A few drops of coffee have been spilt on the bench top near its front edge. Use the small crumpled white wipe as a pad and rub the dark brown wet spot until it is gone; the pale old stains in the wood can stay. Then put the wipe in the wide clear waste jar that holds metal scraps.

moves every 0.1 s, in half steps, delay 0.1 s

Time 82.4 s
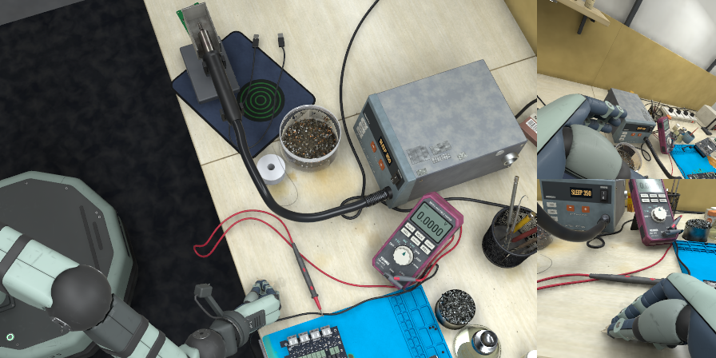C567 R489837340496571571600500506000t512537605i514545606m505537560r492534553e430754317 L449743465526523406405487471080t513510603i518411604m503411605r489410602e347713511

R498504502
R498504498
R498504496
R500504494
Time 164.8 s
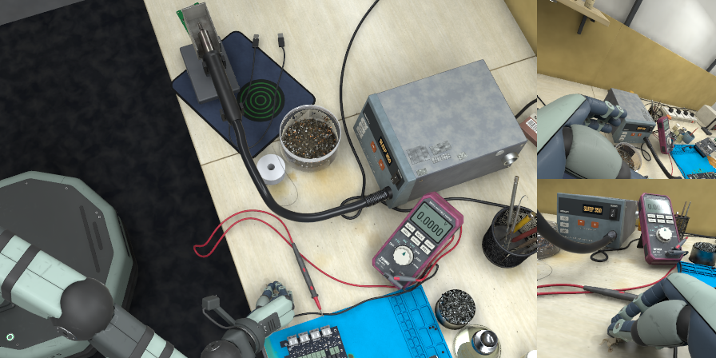C567 R495835338496571571598488518000t512537605i514546606m505537561r492534554e428767316 L449743464526523406405487471080t513510603i518411604m503411605r489410602e347713511

R504500502488494500500t500502499i500495499
R504496504474490500500t500495500i499502500m500500501
R504492504468488498500t500487500i498509500r500500501
R502494502468488498500t501486499i499512499m500500502
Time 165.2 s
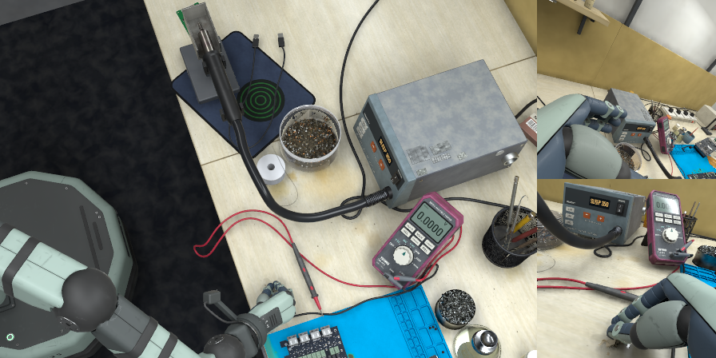C567 R495834339493578562597490524000t512534605i514546606m505537561r492534554e430762318 L449743464526523406405487471080t513510603i518411604m503411605r489410602e347713511

R502496502468488498500t500489499m500500501
R504498502468490496500
R504500504468490496500
R502502504468490496500t500499500
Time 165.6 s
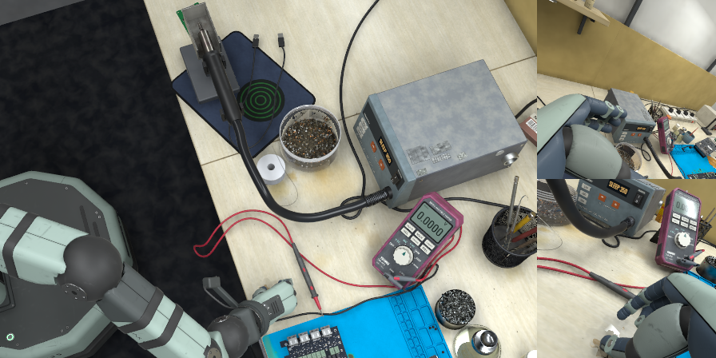C567 R495833338490590542594495533012t512522604i513557605m505537562r492534555e434750326 L449743464526523406405487471080t513510603i518411604m503411605r489410602e347713511

R500504504468488494500
R500504504470490494500
R502504502480494496500
hold
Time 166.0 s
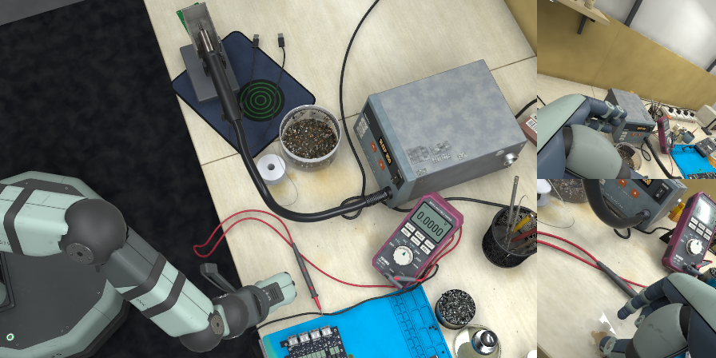C567 R494834339491597521591500541013t512521604i513557605m505537562r492534555e436743337 L449743465526523406405487471080t513510603i518411604m503411605r489410602e347713511

hold
hold
hold
hold
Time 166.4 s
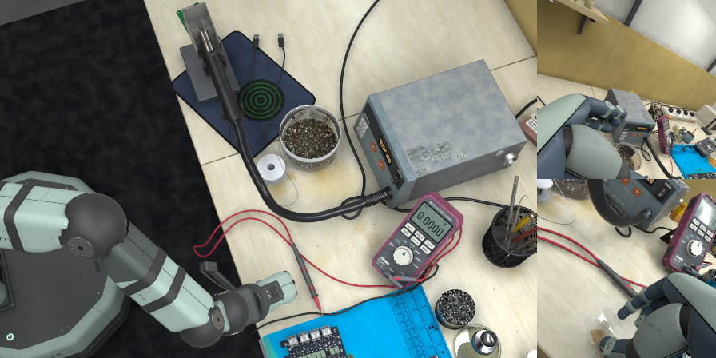C567 R495834338492598519591500541013t512521604i513557605m505537562r492534555e437742338 L449743464526523406405487471080t513510603i518411604m503411605r489410602e347713511

R500504504
hold
hold
R502502500
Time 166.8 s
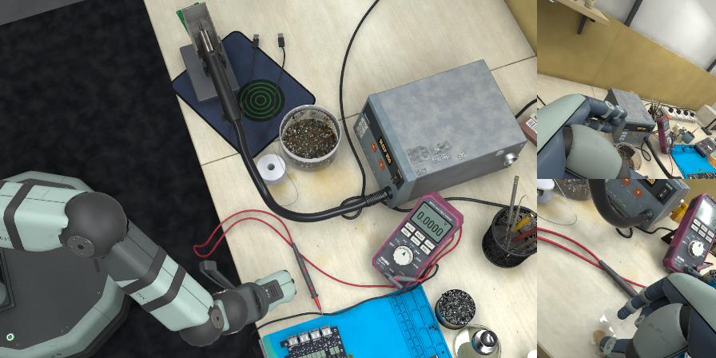C567 R494834339492598519591500541013t512521604i513557605m505537562r492534555e437741339 L449743465526523406405487471080t513510603i518411604m503411605r489410602e347713511

hold
R502502502
R498498514
R496492524
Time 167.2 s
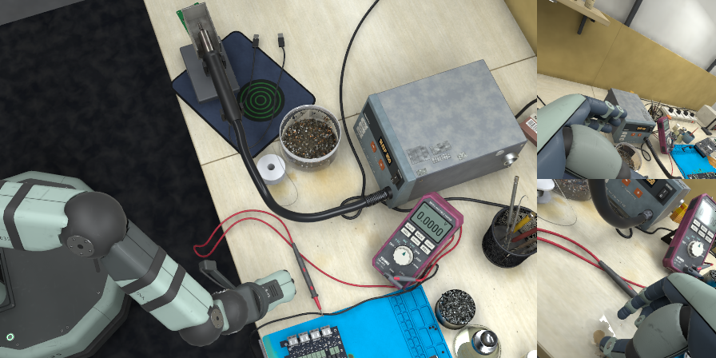C567 R494834339492598519591500541013t512521604i513557605m505537562r492534555e437741339 L449743464526523406405487471080t513510603i518411604m503411605r489410602e347713511

R496494530
R496500528
R498504518
hold
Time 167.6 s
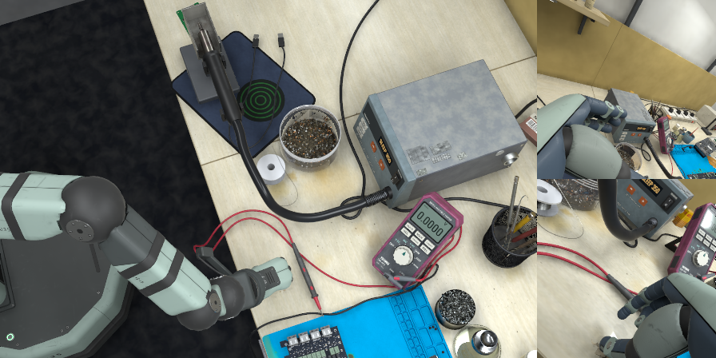C567 R493832345492598519591500541013t512521604i513557605m505537562r492534555e437738344 L449743465526523406405487471080t513510603i518411604m503411605r489410602e347713511

hold
R502504500
hold
hold
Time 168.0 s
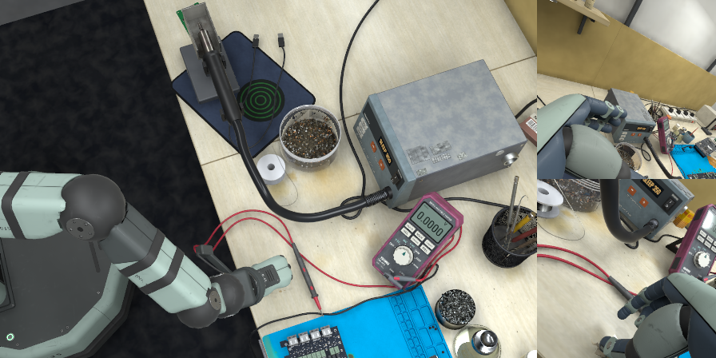C567 R493832345492598519591500541013t512521604i513557605m505537562r492534555e437738344 L449743465526523406405487471080t513510603i518411604m503411605r489410602e347713511

R502510500
R502516500
R502518502
R502516502
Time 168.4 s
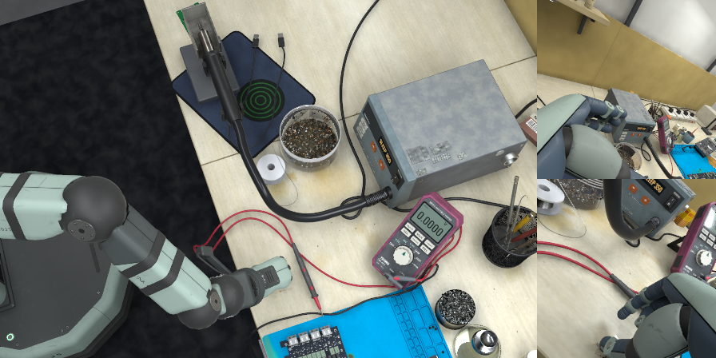C567 R493834345492598519591500541013t512521604i513557605m505537562r492534555e437739343 L449743465526523406405487471080t513510603i518411604m503411605r489410602e347713511

hold
hold
hold
hold
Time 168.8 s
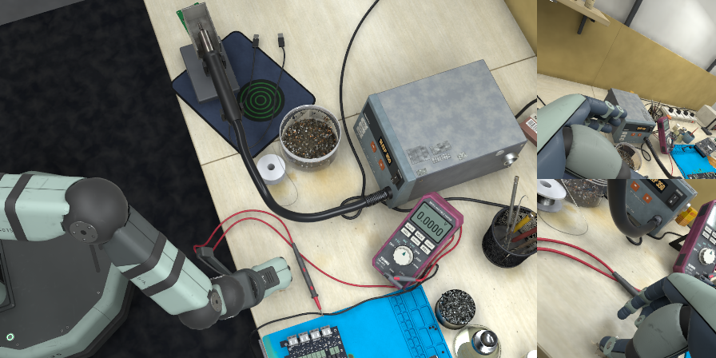C567 R493835345492598519591500541013t512521604i513557605m505537562r492534555e437740343 L449743465526523406405487471080t513510603i518411604m503411605r489410602e347713511

hold
R504504500
hold
hold
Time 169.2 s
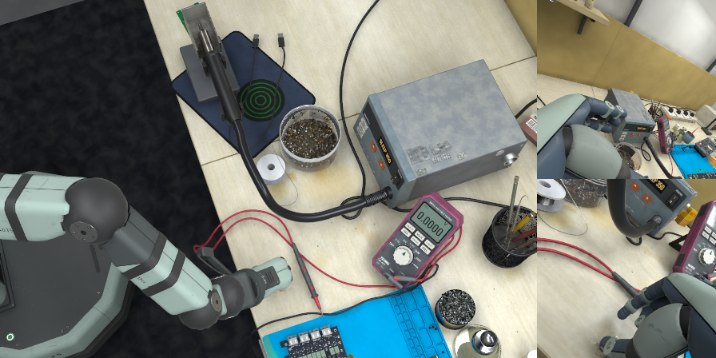C567 R493835345492598519591500541013t512521604i513557605m505537562r492534555e437740343 L449743465526523406405487471080t513510603i518411604m503411605r489410602e347713511

R502502500
hold
R502500500
R502488500
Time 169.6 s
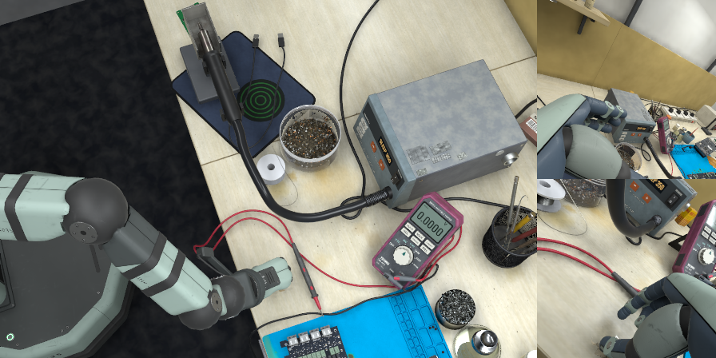C567 R493835345492598519591500541013t512521604i513557605m505537562r492534555e437740343 L449743465526523406405487471080t513510603i518411604m503411605r489410602e347713511

R502476500
R502482502
hold
R502504500
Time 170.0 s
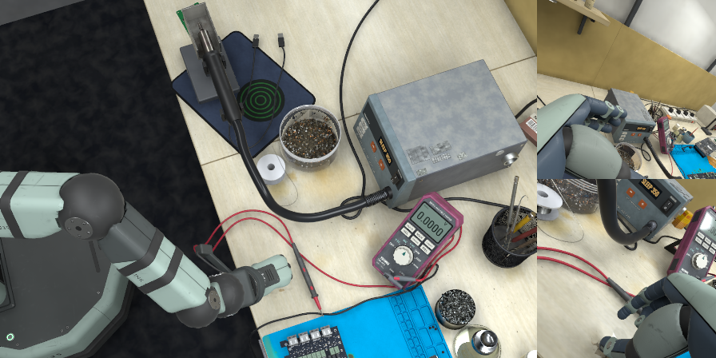C567 R493831345492598519591500541013t512521604i513557605m505537562r492534555e436737344 L449743465526523406405487471080t513510603i518411604m503411605r489410602e347713511

hold
R502498500502500502500
R506478502514500506500
R510456504526500512500
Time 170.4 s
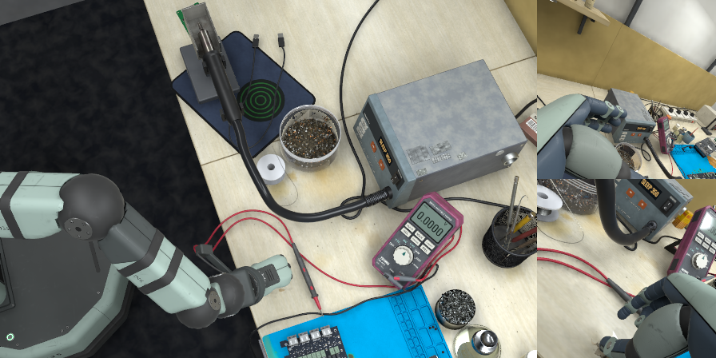C567 R493829346490597523591500541013t512521604i513557605m505537562r492534555e436736342 L449743465526523406405487471080t513510603i518411604m503411605r489410602e347713511

R512444508534500515500
R512440514534500517500
R514440520534500515500
R516440526534500515500
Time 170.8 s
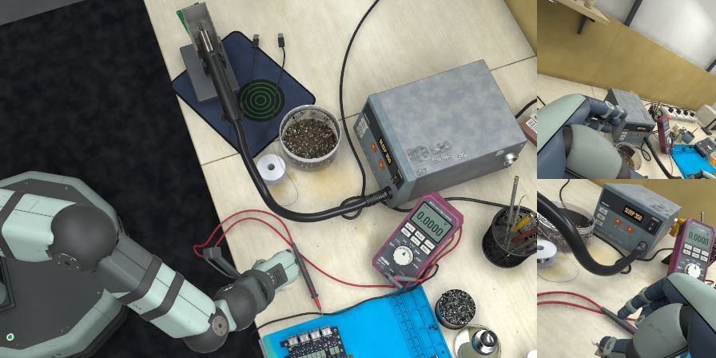C567 R495817348481588543591500541013t512521604i513557605m505537562r492534555e435737333 L449743464526523406405487471080t513510603i518411604m503411605r489410602e347713511

R519442536534500515500
R523440548534502515500
R529440566532502514500
R533446580528504512500
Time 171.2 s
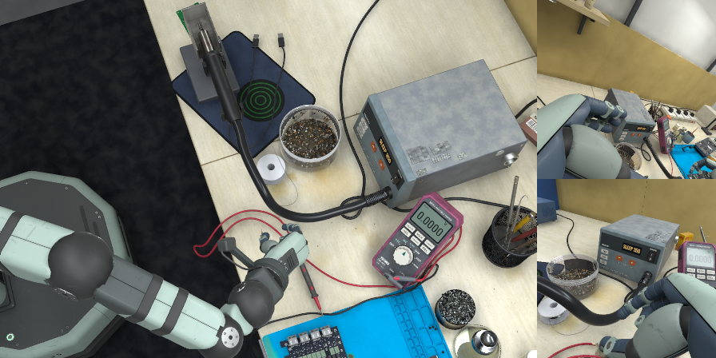C567 R498803357473573563592500540013t512521604i513557605m505537562r492534555e433742325 L449743464526523406405487471080t513510603i518411604m503411605r489410602e347713511

R535458591520504508500
R535472597510504506500
R538488605500504500500
R536506607490504496500
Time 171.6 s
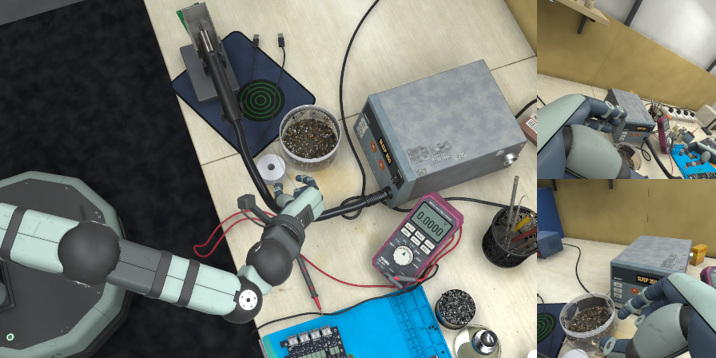C567 R504794376471563572593500537013t512521604i513557605m505537562r492534555e435745330 L449743464526523406405487471080t513510603i518411604m503411605r489410602e347713511

R532526604480504492500
R527542596472504488500
R523550582468504486500
R521554570466504487500
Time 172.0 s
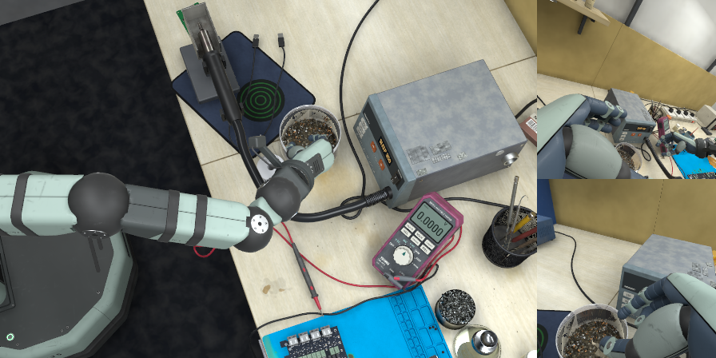C567 R510800397477575562594500535013t512521604i513557605m505537562r492534555e438743346 L449743465526523406405487471080t513510603i518411604m503411605r489410602e347713511

R517558562464502487500
R513560554464502487500
R511554546468502488500
R511548536474502490500
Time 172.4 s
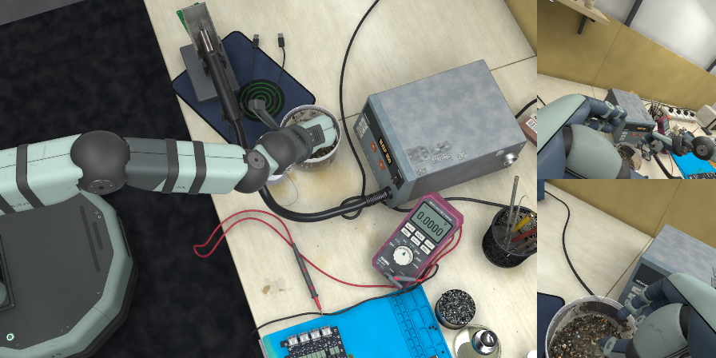C567 R513812409485590541594500534013t512521604i513557605m505537562r492534555e436743363 L449743465526523406405487471080t513510603i518411604m503411605r489410602e347713511

R508530522484502494500
R504514508494500498500
hold
hold
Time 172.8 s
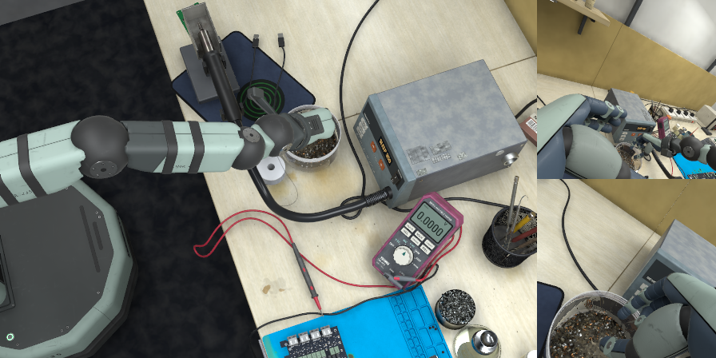C567 R513817412489594532594500533013t512521604i513557605m505537562r492534555e435746370 L449743465526523406405487471080t513510603i518411604m503411605r489410602e347713511

hold
hold
R506504502
R508506502
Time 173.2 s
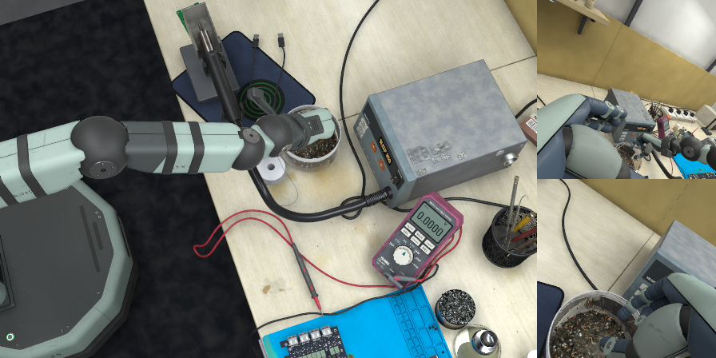C567 R513817412489594532594500533013t512521604i513557605m505537562r492534555e435746370 L449743465526523406405487471080t513510603i518411604m503411605r489410602e347713511

R506506502
hold
hold
hold
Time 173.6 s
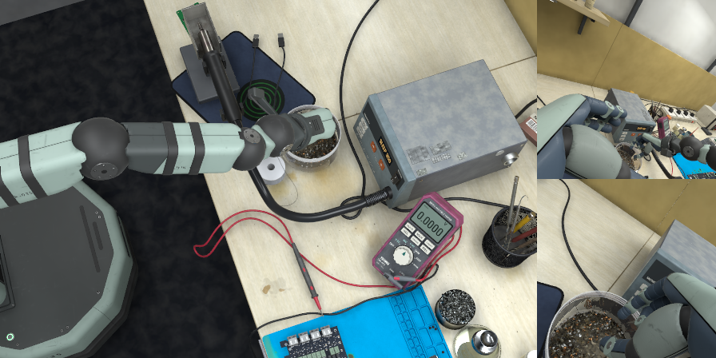C567 R514817412489594532594500533013t512521604i513557605m505537562r492534555e435746370 L449743465526523406405487471080t513510603i518411604m503411605r489410602e347713511

R504520502
R502536504
R500546504
R500542506
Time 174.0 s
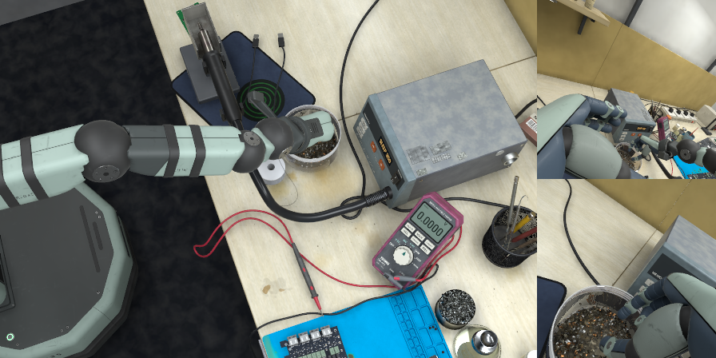C567 R513822413489594532594500533013t512521604i513557605m505537562r492534555e435750370 L449743465526523406405487471080t513510603i518411604m503411605r489410602e347713511

R500538506
R500532504
R502520502
hold
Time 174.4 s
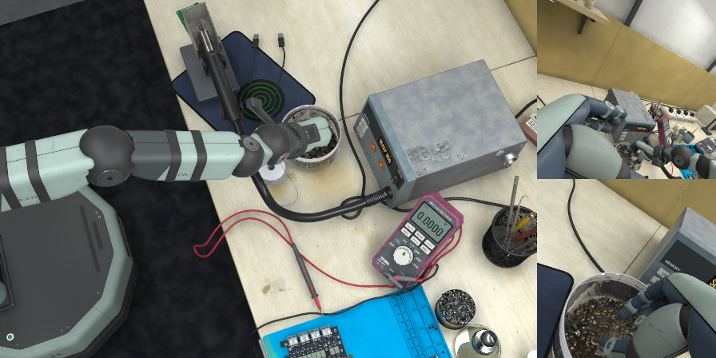C567 R512828413489594532594500533013t512521604i513557605m505537562r492534555e435754370 L449743465526523406405487471080t513510603i518411604m503411605r489410602e347713511

hold
Rm500498500
Ri504510500m499498503
Ri504511501m499503508
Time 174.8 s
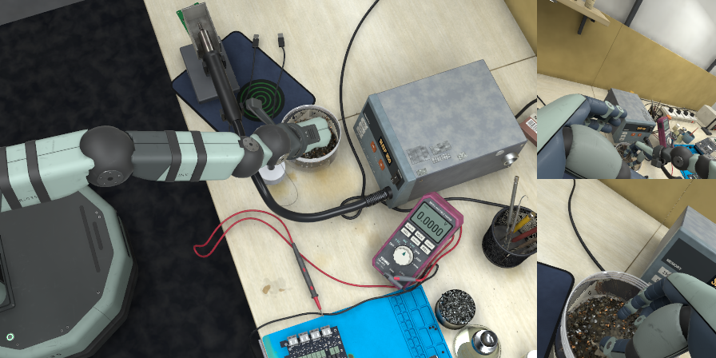C567 R512828413489594532594500533013t512521604i513558605m505536563r492534555e435754370 L449743465526523406405487471080t513510603i518411604m503411605r489410602e347713511

Ri504512500m499503508
Ri502510500m500504508
Rm500504508
Rm500504507
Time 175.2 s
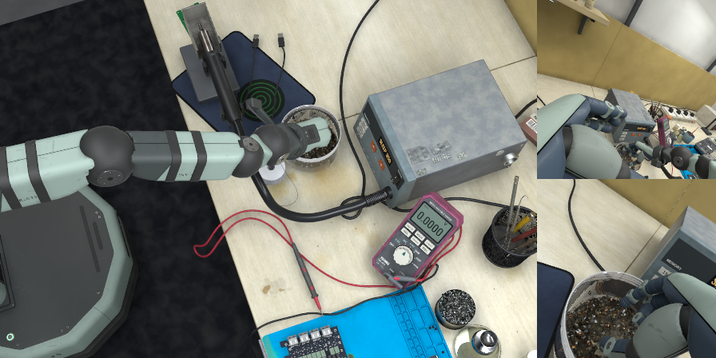C567 R512828413489594532594500533023t512521604i517574606m505539574r492534555e435754370 L449743465526523406405487471080t513510603i518411604m503411605r489410602e347713511

Rm500502506
Rm500501505
Rm500500504
Rm499501504
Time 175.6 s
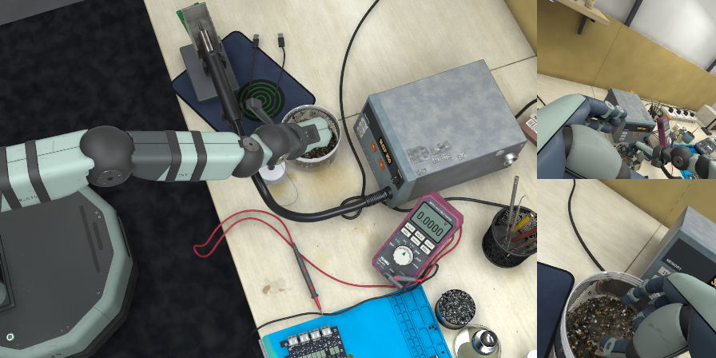C567 R512828413489594532594500533024t512521604i517575606m504542581r492534555e435754370 L449743465526523406405487471080t513510603i518411604m503411605r489410602e347713511

Rm500501504
Rm500501504
Rm501494500
Rm500503505
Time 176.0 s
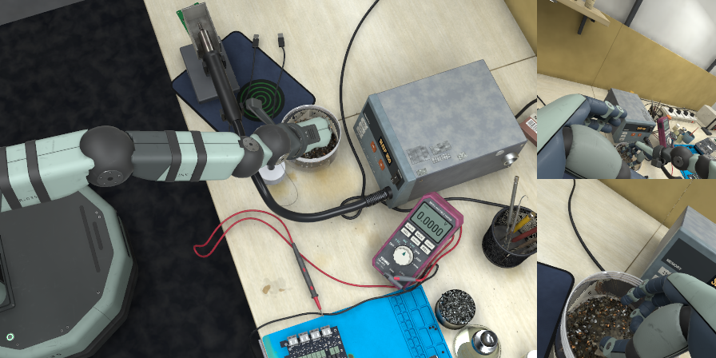C567 R512828413489594532594500533025t512521604i517575606m504542586r492534555e435754370 L449743465526523406405487471080t513510603i518411604m503411605r489410602e347713511

Rm500509507
Rm500509507
Rm500507506
Rm500504504
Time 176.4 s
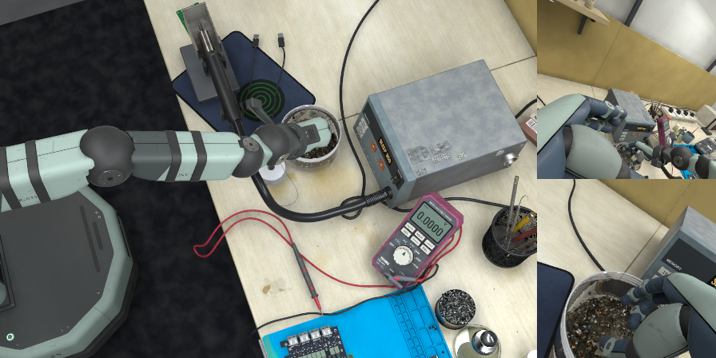C567 R512828413489594532594500533028t512521604i517575606m504549593r492534555e435754370 L449743465526523406405487471080t513510603i518411604m503411605r489410602e347713511

Rm500503504
Rm500503504
hold
Rm499503503
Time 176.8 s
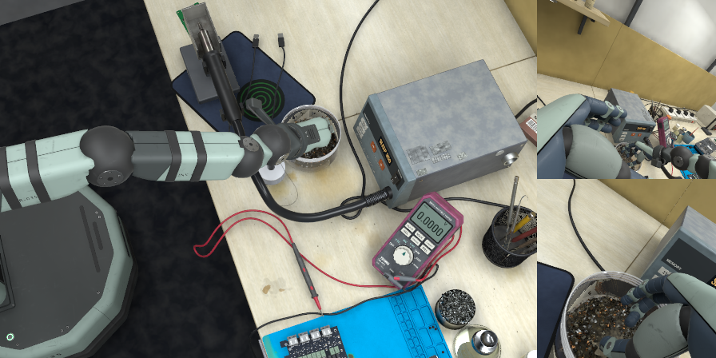C567 R512828413489594532594500533030t512521604i517575606m504553598r492534555e435754370 L449743465526523406405487471080t513510603i518411604m503411605r489410602e347713511

Rm499503503
Rm500503503
Rm500503503
Rt501505500m500503503
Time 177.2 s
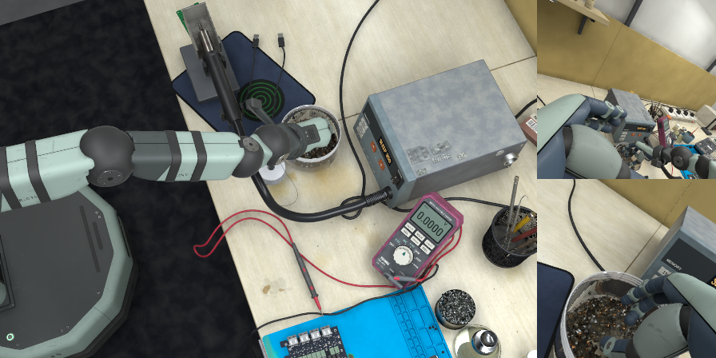C567 R512828413489594532594500533032t512521604i517575606m504557602r492534555e435754370 L449743465526523406405487471080t513510603i518411604m503411605r489410602e347713511

Rt502519497m500503503
Rt504525493
Rt504525491
Rt503518492
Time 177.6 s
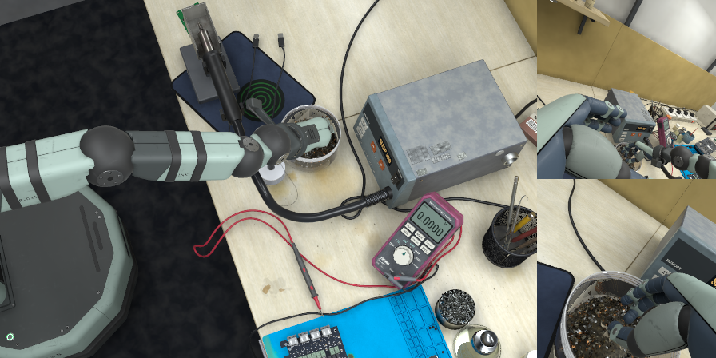C567 R512828413489594532594500533014t515541600i517575606m503560605r492534555e435754370 L449743465526523406405487471080t513510603i518411604m503411605r489410602e347713511

Rt502510495
hold
hold
hold
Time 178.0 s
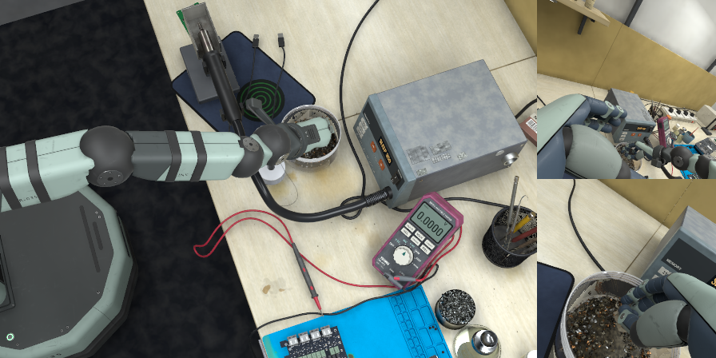C567 R512828413489594532594500533001t518554594i517575606m503560605r492534555e435754370 L449743465526523406405487471080t513510603i518411604m503411605r489410602e347713511

hold
hold
hold
Rm500492500
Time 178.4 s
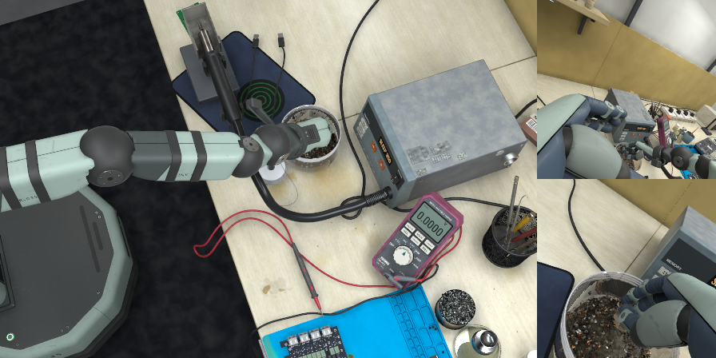C567 R512828413489594532594500533001t518554594i517575606m503560605r492534555e435754370 L449743465526523406405487471080t513510603i518411604m503411605r489410602e347713511

hold
Rm500491499
Rm500490498
Rm500490497
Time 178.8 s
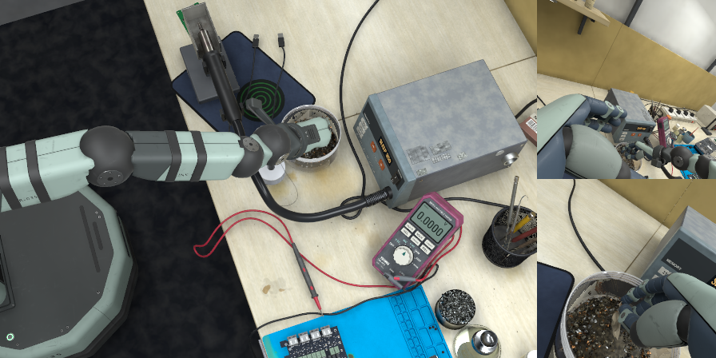C567 R512828413489594532594500533000t518554594i517575606m503551605r492534555e435754370 L449743465526523406405487471080t513510603i518411604m503411605r489410602e347713511

hold
hold
hold
hold
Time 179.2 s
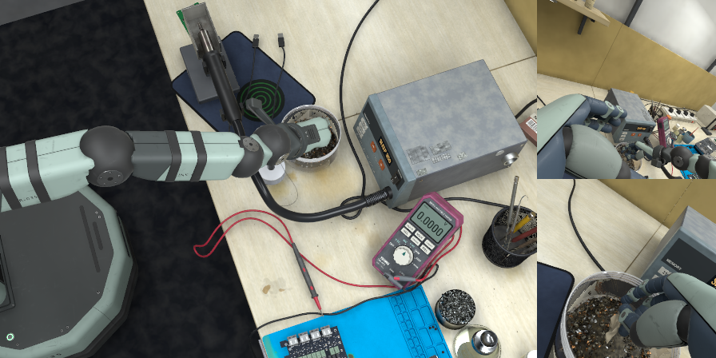C567 R512828413489594532594500533000t518554594i517575606m503543602r492534555e435754370 L449743465526523406405487471080t513510603i518411604m503411605r489410602e347713511

R504512504
R504520506
R504524508
R504518506
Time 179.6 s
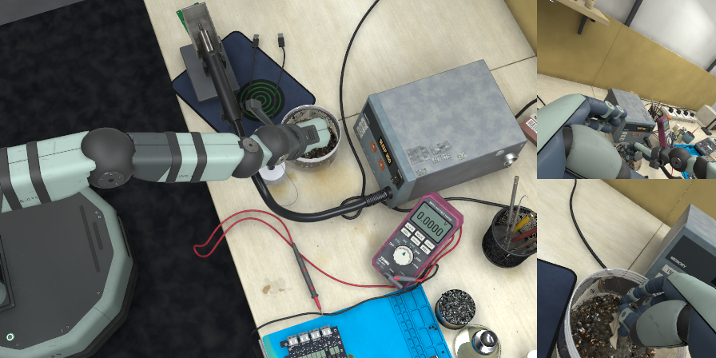C567 R512830414489594532594500533000t518554594i517575606m504542602r492534555e435756370 L449743465526523406405487471080t513510603i518411604m503411605r489410602e347713511

R504516504
R504512504
hold
hold
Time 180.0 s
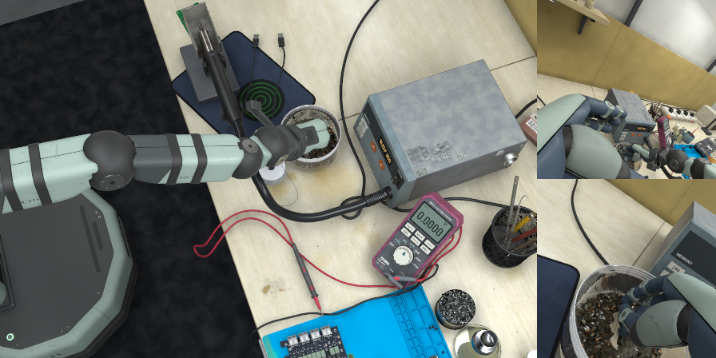C567 R512832414489594532594500533000t518554594i517575606m504542602r492534555e435758370 L449743465526523406405487471080t513510603i518411604m503411605r489410602e347713511

hold
Rm500509503
Rm500508501
Rm500508501
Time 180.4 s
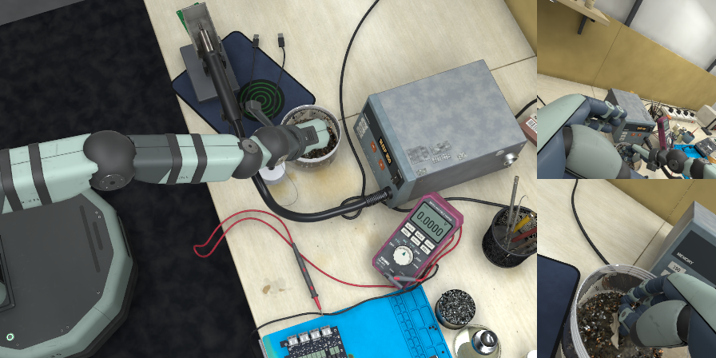C567 R512832414489594532594500533000t518554594i517575606m503547604r492534555e435758370 L449743465526523406405487471080t513510603i518411604m503411605r489410602e347713511

Rm500509501
Rm500510501
Rm500508501
hold
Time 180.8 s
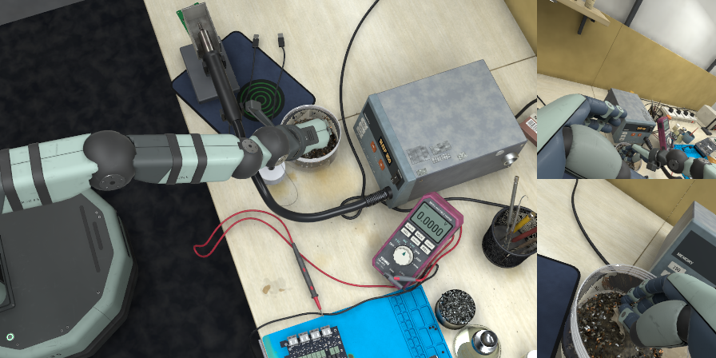C567 R512832414489594532594500533000t518554594i517575606m503559605r492534555e435758370 L449743465526523406405487471080t513510603i518411604m503411605r489410602e347713511

hold
Rm500501500
hold
hold
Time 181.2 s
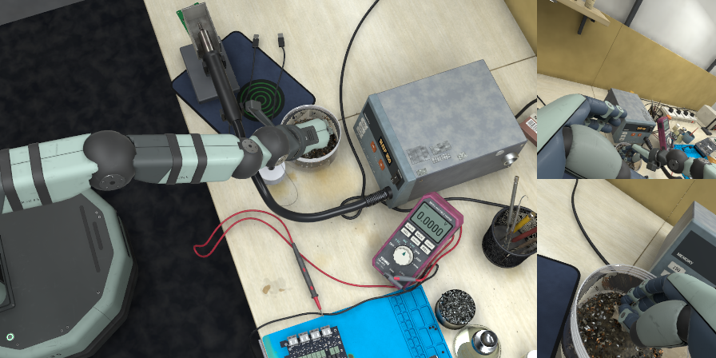C567 R512832414489594532594500533001t518554594i517575606m503561605r492534555e435758370 L449743465526523406405487471080t513510603i518411604m503411605r489410602e347713511

R506508500
R506510500
hold
Rm500501501
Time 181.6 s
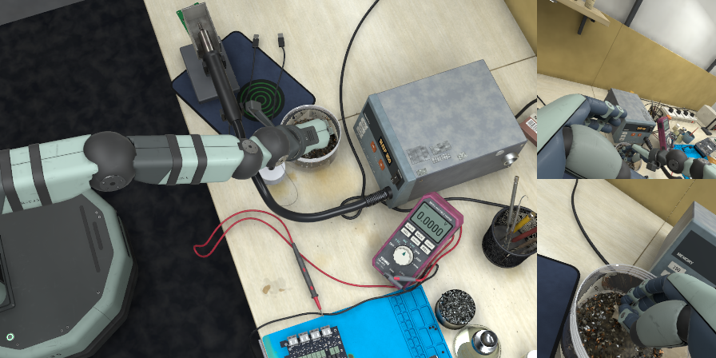C567 R512832414489594532594500533001t518554594i517575606m504561605r492534555e435759370 L449743465526523406405487471080t513510603i518411604m503411605r489410602e347713511

hold
Rm499502502
Rm499503502
Rm498504502
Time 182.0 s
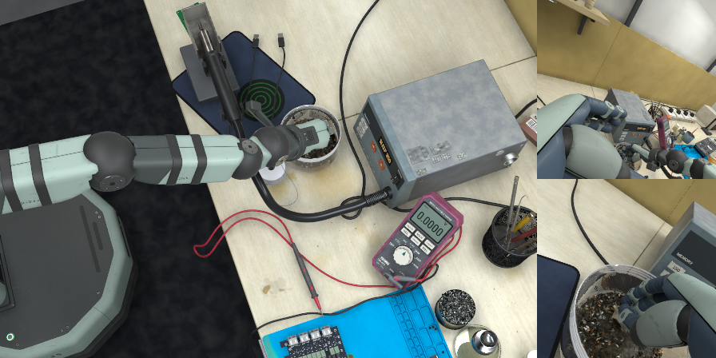C567 R512832414489594532594500533001t518554594i517575606m503560605r492534555e435759370 L449743465526523406405487471080t513510603i518411604m503411605r489410602e347713511

hold
Rm499505501
R506510500
Rm501505500
